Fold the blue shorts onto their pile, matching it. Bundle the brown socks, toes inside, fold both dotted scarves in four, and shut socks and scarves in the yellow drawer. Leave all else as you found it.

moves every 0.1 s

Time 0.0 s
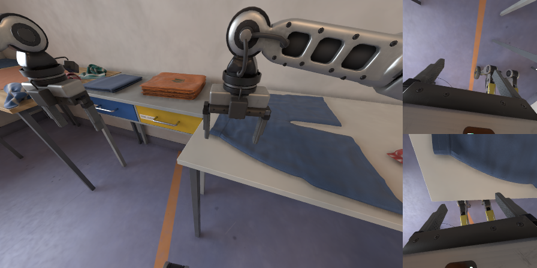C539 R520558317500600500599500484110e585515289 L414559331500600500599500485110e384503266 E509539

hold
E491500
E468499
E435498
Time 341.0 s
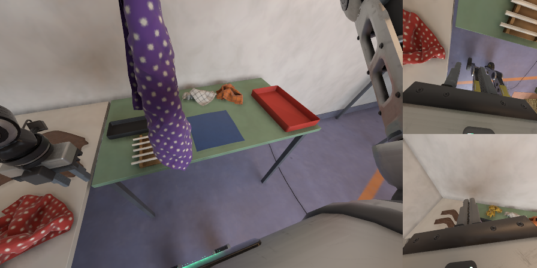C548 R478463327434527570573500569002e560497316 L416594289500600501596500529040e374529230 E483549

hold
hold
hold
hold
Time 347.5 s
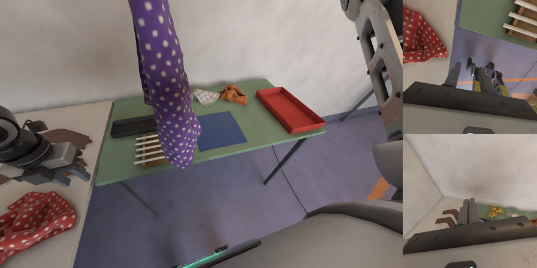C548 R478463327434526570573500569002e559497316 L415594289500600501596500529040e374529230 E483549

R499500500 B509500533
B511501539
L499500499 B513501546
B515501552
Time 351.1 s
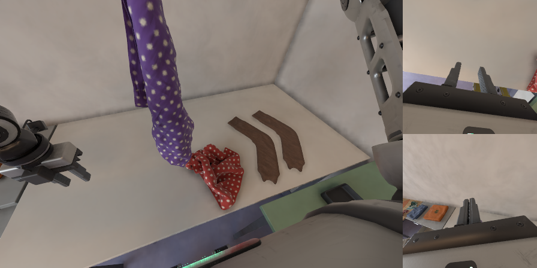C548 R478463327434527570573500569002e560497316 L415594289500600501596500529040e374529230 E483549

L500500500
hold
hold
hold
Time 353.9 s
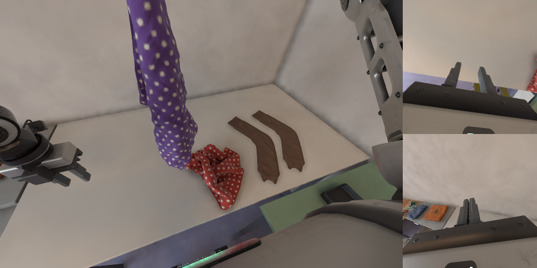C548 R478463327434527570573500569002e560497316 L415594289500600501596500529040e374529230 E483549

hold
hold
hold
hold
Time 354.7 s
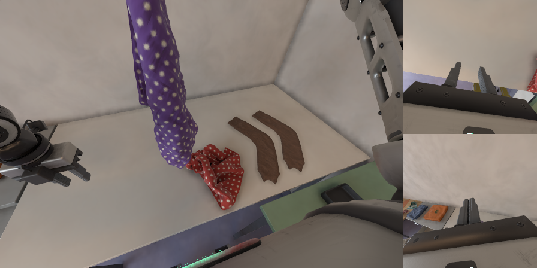C548 R478463327434527570573500569002e560497316 L415594289500600501596500529040e374529230 E483549

hold
hold
L501498502502502499500
L501496505505504499503
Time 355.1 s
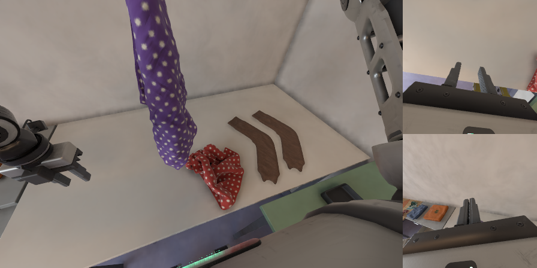C548 R478463327434527570573500569002e560497316 L416593289501600502596499528040e374529230 E483549

L502492507508507499500
L504490510510510498504
L505488512512511497500
L505487513513512496500
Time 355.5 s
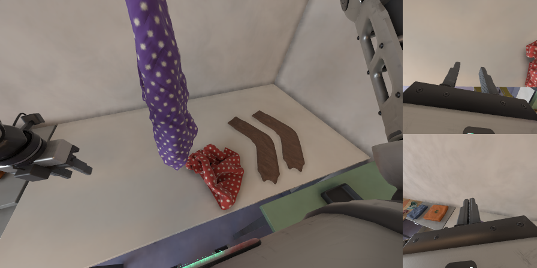C548 R478463327434527570573500569002e559497316 L417589294505599516599493514044e373529226 E483549

L505486513514513496500
L505486513514513496504
L505486513514512497500
L506486513514512497500
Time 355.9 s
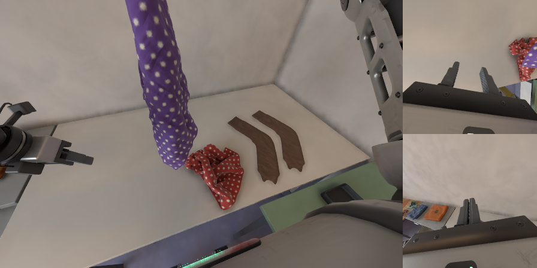C548 R478463327434527570573500569002e560497316 L419584299513594532599487496048e373529220 E483549

L506485513514513496500
L506485512514513496504
L505485512514513497500
L506485512514512497500
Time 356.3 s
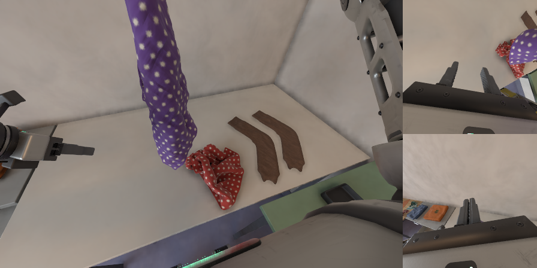C548 R478463327434527570573500569002e560497316 L422577305527583548595486471052e373529214 E483549

L506485512513512496500
L506485512513513496504
L506485512514513497500
L506485511514512497500
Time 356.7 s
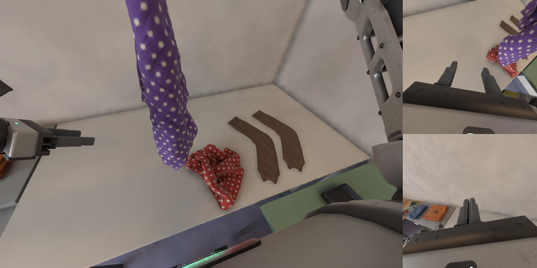C548 R478463327434527570573500569002e560497316 L425570310541571558587489451056e373530212 E483549

L506485510514513496500
L506484510514513496504
L505486509513511497500
L505489508510509498500
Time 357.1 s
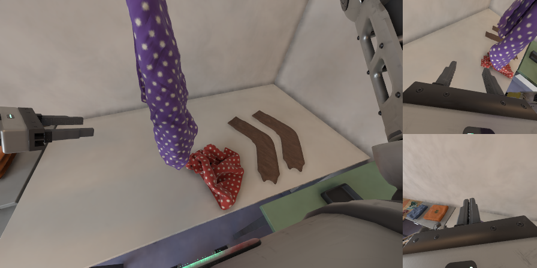C548 R478463327434527570573500569002e560497316 L427564314556556562576496435060e373531212 E483549

L503492506507507499500
L503494504505505499500
L501497501503502499500
hold
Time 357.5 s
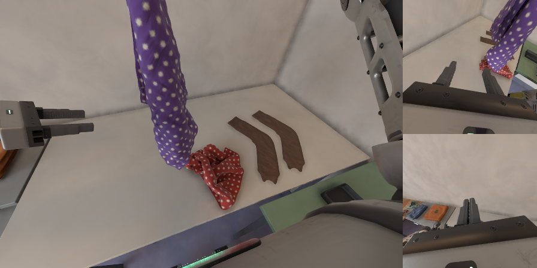C548 R478463327434527570573500569002e560497316 L428561316561550561571500430060e373531213 E483549

hold
hold
L504497501500502500500
L509493501501504499500
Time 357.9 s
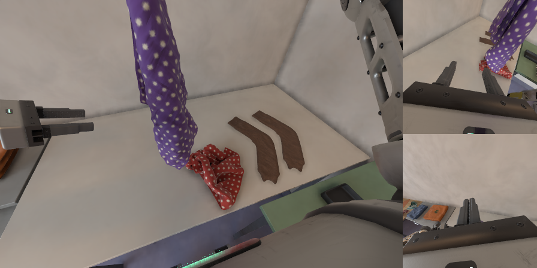C548 R478463327434527570573500569002e560497316 L429560316562549561570500428060e373531214 E483549

L515488503502506498500
L519485503502508497497
L522482504502509497500e500497518
L523480504502510497500
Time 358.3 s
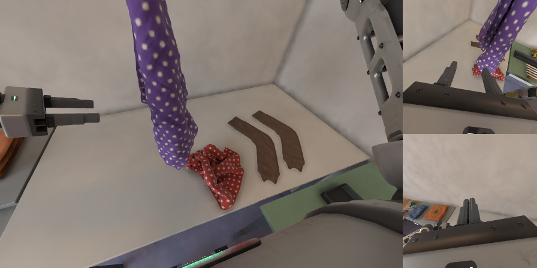C548 R478463327434527570573500569002e560497316 L438553318571545554561500420057e373531219 E483549

L522481504502509497500
L518485503502507498500
L513489502502505498500
L509492501501504498500
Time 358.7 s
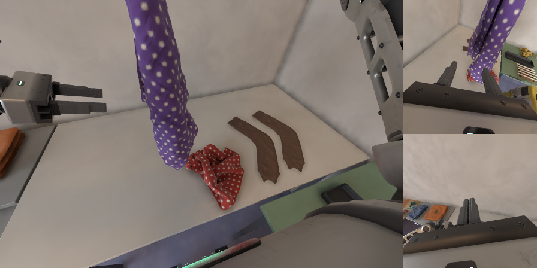C548 R478463327434527570573500569002e560497316 L444548319577542548553500415057e374531226 E483549

L504496501
hold
hold
hold
L502502503500502500497
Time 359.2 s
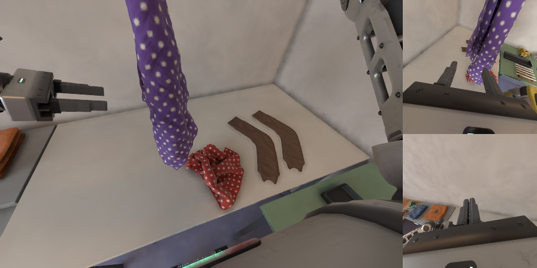C548 R478463327434527570573500569002e560497316 L445546319578541547551500414057e374531227 E483549

L506504507500503500500
L510506512500505500496
L513508516500507500491
L517510516500509500500
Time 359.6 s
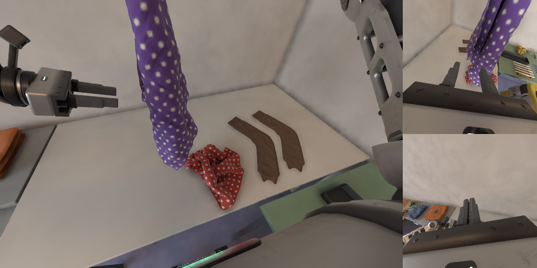C548 R478463327434527570573500568002e560497316 L450549325583541539543500410045e375533235 E483549

L519511514500509500500e510504530
L521511512500506500500
L522511510
L521510508
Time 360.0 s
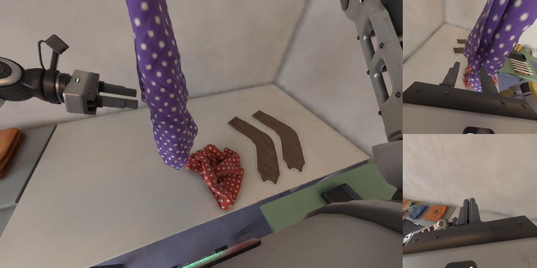C548 R478463327434527570573500568002e559497316 L459554330585541533536500407045e379535246 E483549

L517509507500500500500
L513507505
L509505503
L505502501
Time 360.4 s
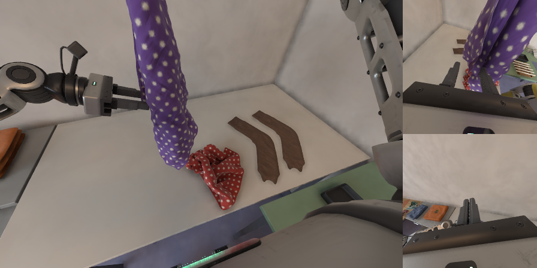C548 R478463327434527570573500569002e559497316 L464557331585541533536499407045e382537251 E483549

hold
hold
hold
L499499500501500500460
L499499500500500500460
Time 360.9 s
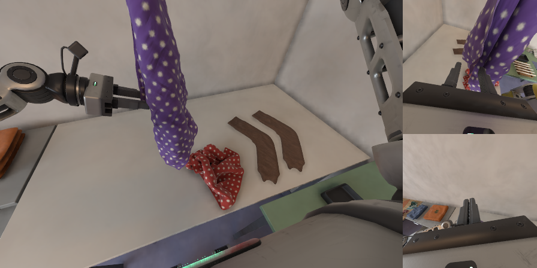C548 R478463327434527570573500569002e560497316 L464557331585541533536500407024e382537251 E483549

L500500500500500500460
hold
hold
hold
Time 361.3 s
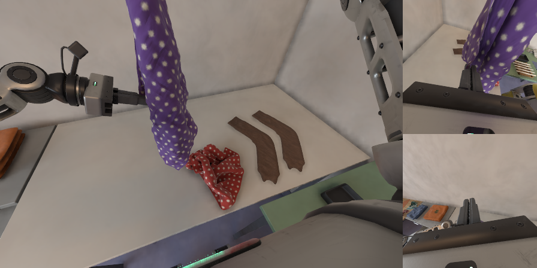C548 R478463327434527570573500569002e560497316 L465557331585541533536500407002e382537251 E483549

hold
hold
hold
hold
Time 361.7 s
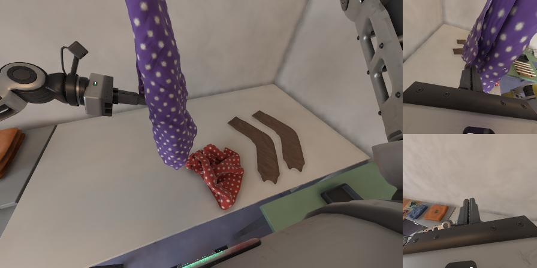C548 R478463327434527570573500569002e560497316 L465557331585541533536500407002e382537251 E483549

hold
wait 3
R498501504501500499500 L495495501500500502500
R496502508502500497500 L490489501501499504500
R493503513503500495500 L483481501503498505500e495482493
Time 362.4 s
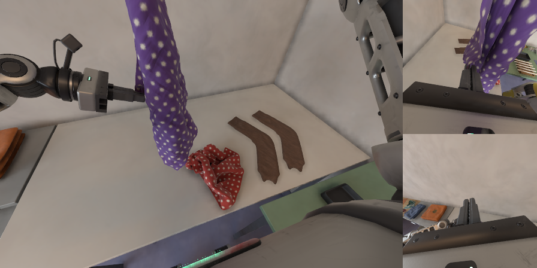C548 R477463329435527571573497568002e559497316 L462554332583544534537502407002e381535250 E483549

R491504516505501494500 L478475501503498507500e495480492
R488506519506501493500e498501501 L473471501503498509500e496480492
R487507521506500492500e493501501 L471469502504498510500e496481491
R487508521506500491500 L469469502504498510500e497480491
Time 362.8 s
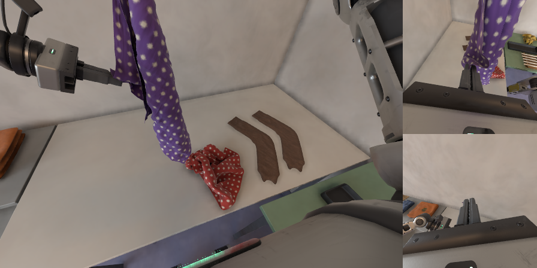C548 R472466337438528573572483567002e557498317 L450541332576552539539513409002e379526246 E483549

R486509519506501491500 L468470501504498509500
R487510518506501492500 L468473501504498509500
R487510517506500492500 L468474501504498510500
R487511517506500491500 L467475501504497510500
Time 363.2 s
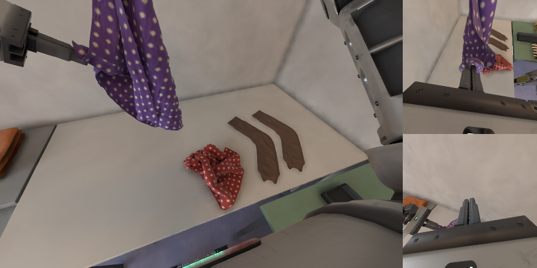C548 R466470346443529577569468564002e553498317 L436529333567560545539523411002e379520243 E483549

R487511516506501491500 L466477501504497510500
R486512513506501492500 L465480501504498510500
R486512512506501492500 L466482501504498510500e500488493
R487513512506501492500 L466485500504497510500
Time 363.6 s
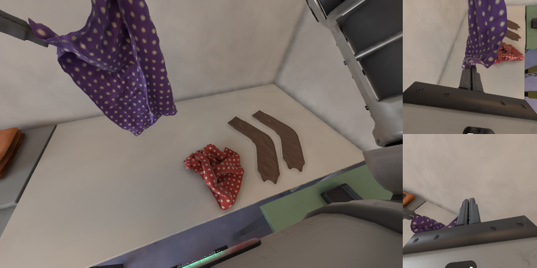C548 R461475351447529580566455560002e549499317 L423521333557565550538533413002e379515241 E483549

R487513510506500492500 L465487500504497510500
R487514508504498492500 L464490500505498510500
R486515507502497492500 L464492500505498510500
R486516507501496493500 L464495500504496510500
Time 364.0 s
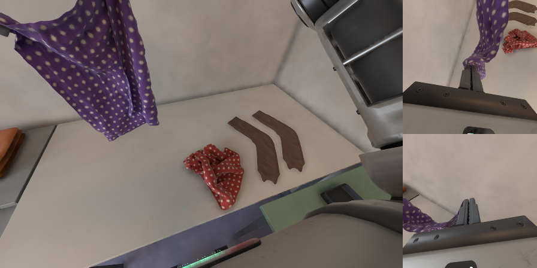C548 R454482355449531580557443559002e545500317 L405516333544570557535545418002e378513239 E483549

R485517506501495493500 L463498499503494509500
R485518505501495493500 L462500499504492509500
R484520505501495493500 L461500499504490509500e497498488
R483521504501495493500 L460500499504489509500e497498488
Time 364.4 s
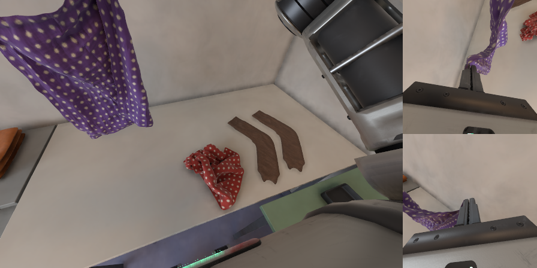C548 R448489357447535577548437561002e541503318 L391516332529571564538553424002e377512234 E483549

R484521503500495493500 L460500499504489508500e497501489
R484523503500495493500 L459501499503489508500e498501490
R483524502501495493500 L458501498503489508500
R483524501501495493500 L457500498504488509500
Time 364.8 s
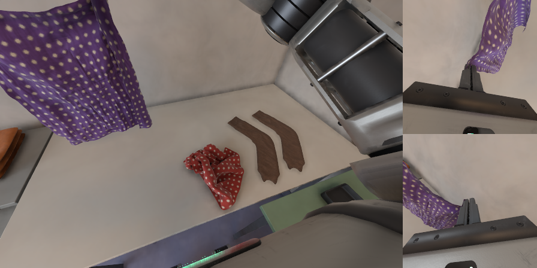C548 R440500359445541573535432564002e537506318 L371516332507570571543562435002e376513230 E483549

R483525501500495493500 L457501497504488509500
R483526500500495493500e490506499 L457501497504489508500
R483526499501495493500e489505498 L457501497504489508500
R485524498501495494500e490507499 L461502497503490508500
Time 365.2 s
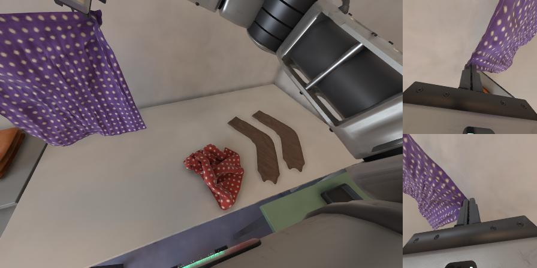C548 R432511358444546569522428566002e532509318 L352517331486565574544571446002e375514228 E483549

R488521498500497495500e491508499 L467502496502491507500
R492515498500498497500e493504499 L476501497502494505500
R494510498500498498500 L484501498502496503500
R498505500 L491500499
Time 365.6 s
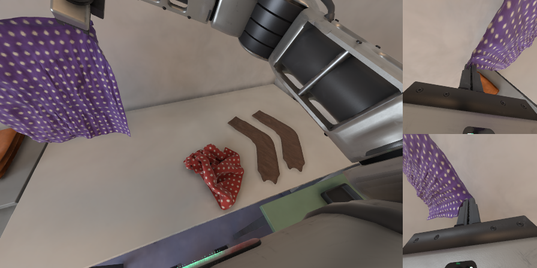C548 R428517357443548567516427567002e529511317 L343517330476562575544575451002e375515227 E483549

R501501501500500499500
hold
R503499502
L499500499
